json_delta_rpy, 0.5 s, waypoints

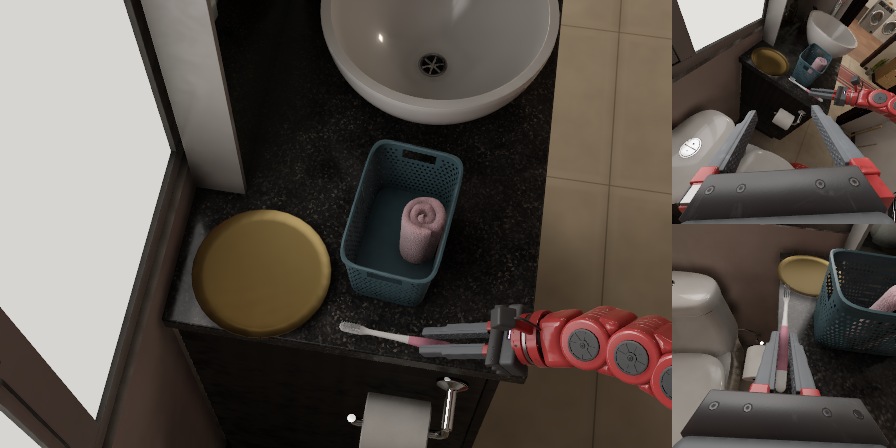R 532 -329 57, 81 -5 -58, -5 -100 1, 13. L 617 -14 261, 15 -81 -57, -79 -44 41, 80. Camera 559 140 1344, 9 -43 -90, -99 -17 -2

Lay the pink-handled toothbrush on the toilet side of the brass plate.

{"right": {"position": {"x": 135.6, "y": 11.1, "z": 18.3}, "rotation": {"roll": -1.2, "pitch": 0.7, "yaw": -6.8}, "grip": 0.00}, "left": {"position": {"x": 0.3, "y": -0.8, "z": -0.3}}}
